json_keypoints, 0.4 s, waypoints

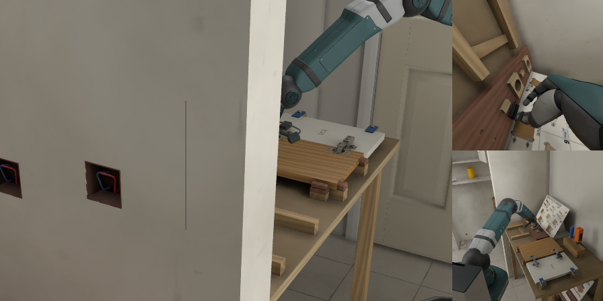R 822 -89 85, 28 -45 -85, 88 47 5, 8, tips 15 30 124, 16 63 125, 6 43 75. Base. Camera 1493 1289 825, -41 -81 -41, -90 44 2
{"arm": {"points": [788.2, -35.3, 186.8, 809.6, -95.5, 84.2, 834.7, -82.2, 85.6], "thumb": [15.2, 29.8, 124.5], "index": [15.6, 63.1, 125.5], "middle": [5.8, 43.3, 74.6]}, "base": [0.0, 0.0, 0.000]}

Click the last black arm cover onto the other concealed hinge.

{"arm": {"points": [802.5, -82.6, 206.3, 805.3, -101.4, 87.0, 833.8, -100.4, 90.9], "thumb": [15.6, 30.2, 124.4], "index": [15.6, 63.8, 125.8], "middle": [5.8, 43.2, 74.6]}, "base": [0.7, 0.0, 0.001]}
